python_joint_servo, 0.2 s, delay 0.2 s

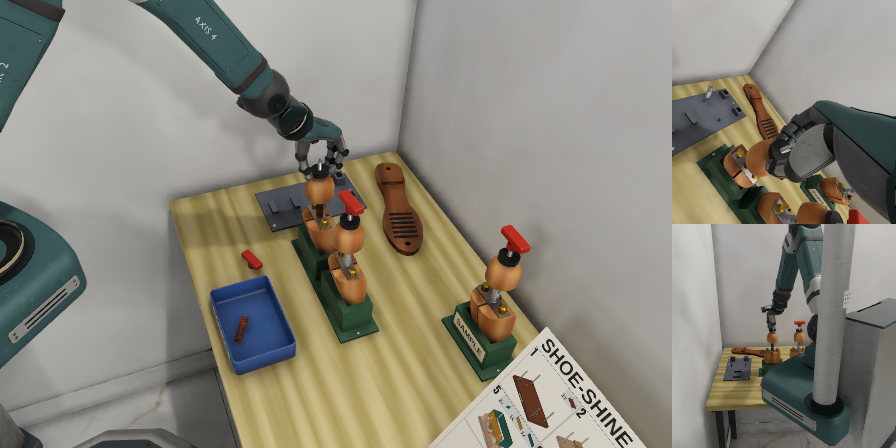R joints 27 31 114 -3 -2, 558 -243 1016, -1 -2 -100, 90 -44 0, 29, tips 15 24 124, 21 68 125, 4 68 125. Torso joints 743. Base. Camera -188 -633 1687, 65 31 -69, 46 -89 4
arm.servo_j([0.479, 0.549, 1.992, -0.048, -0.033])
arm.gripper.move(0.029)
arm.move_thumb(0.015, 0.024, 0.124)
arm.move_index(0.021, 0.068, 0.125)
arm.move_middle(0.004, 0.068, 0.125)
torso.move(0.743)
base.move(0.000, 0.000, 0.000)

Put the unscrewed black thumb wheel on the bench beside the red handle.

arm.servo_j([0.479, 0.540, 1.996, -0.046, -0.048])
arm.gripper.move(0.014)
arm.move_thumb(0.016, 0.033, 0.122)
arm.move_index(0.020, 0.062, 0.123)
arm.move_middle(0.005, 0.065, 0.124)
